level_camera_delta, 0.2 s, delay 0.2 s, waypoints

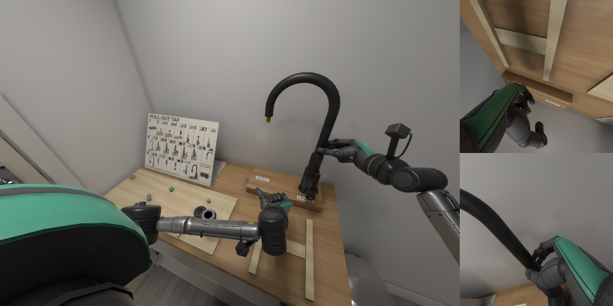R 293 306 418, -68 40 61, 66 -2 75, 19, tips 23 31 123, 23 66 125, 5 64 125, -10 43 56, -22 42 51. L 98 431 346, -17 14 97, -69 -72 -2, 25, tips 16 -19 107, 16 -73 108, 6 -43 75, -10 -40 66, -22 -39 59. Base. Head 32 31. Camera 1340, -3 59 81, 100 5 0

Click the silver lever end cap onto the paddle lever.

R500501501499501500485t505535482i497482494m500484493r500500500l500500500 L390499541489448460495t500499500i500502500m500500499r500500500l500500500 B500500500
